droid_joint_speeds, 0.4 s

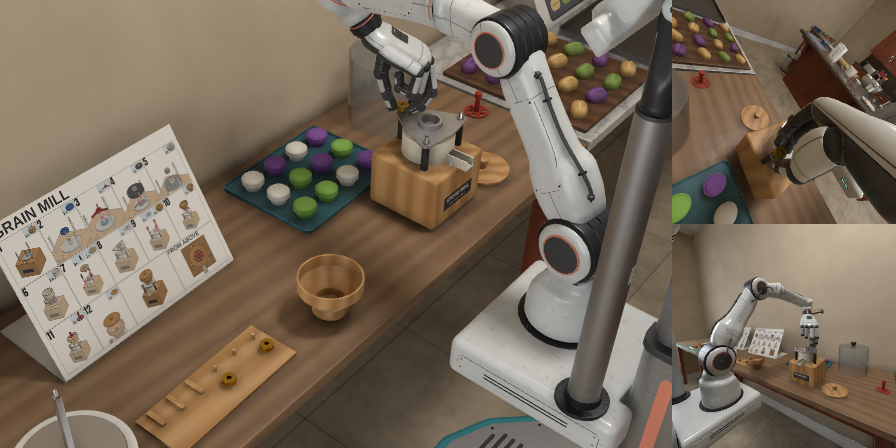R joints 7 29 74 -73 131 88, 577 -173 218, 0 1 -100, -81 -59 0, 19, tips 20 46 177, 34 87 178, 8 85 178, -13 58 86, -30 57 77. Torso joints 456. Base. Camera -418 1211 1275, 50 -59 -63, -76 -65 1

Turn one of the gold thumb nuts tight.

[-0.12, -0.60, 0.85, 0.28, -1.44, -0.35, 0.82, 0.000, -0.009, 0.001, 0.000, 0.005, 0.000, 0.000, 0.009, 0.000, 0.000, 0.000, 0.000, -0.001, -0.001, 0.002, 0.000, 0.000, 0.000, 0.000]
